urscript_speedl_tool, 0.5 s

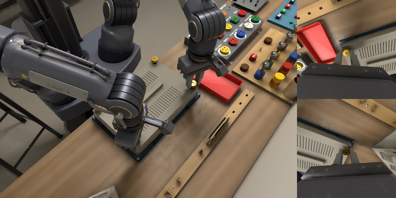R -55 557 227, 0 100 0, -27 0 -96, 23. L 128 557 425, 0 100 0, -91 0 -41, 23. Base. Camera 639, -3 84 55, 100 3 0

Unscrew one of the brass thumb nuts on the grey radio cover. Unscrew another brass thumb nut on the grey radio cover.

speedl(in_tool([0.000, 0.000, 0.000, -0.01, 0.00, -2.25]), a=5) # right
rq_move(215) # right
speedl(in_tool([0.000, 0.002, 0.000, 0.00, 0.00, -2.24]), a=5) # left
rq_move(214) # left
set_base([0.000, 0.000, 0.000])
